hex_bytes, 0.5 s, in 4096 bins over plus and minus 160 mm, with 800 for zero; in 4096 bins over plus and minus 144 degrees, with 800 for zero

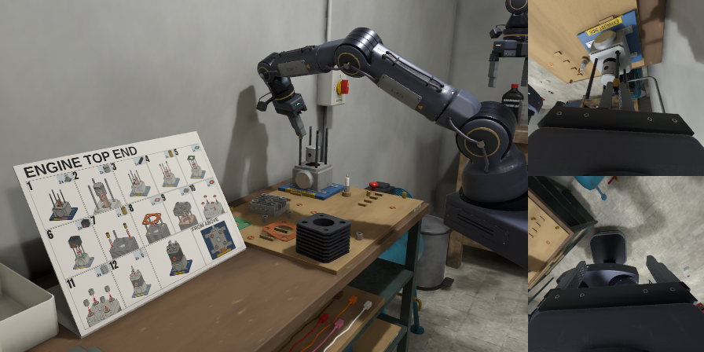R 726 88 1335, 0 100 0, 96 0 29, 110. L 115 242 1373, 41 89 22, -48 0 88, 11. Base. Camera 1298, 0 27 96, 100 0 0

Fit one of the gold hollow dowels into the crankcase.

80080080080080080000098F805B01800800800FFF800800800
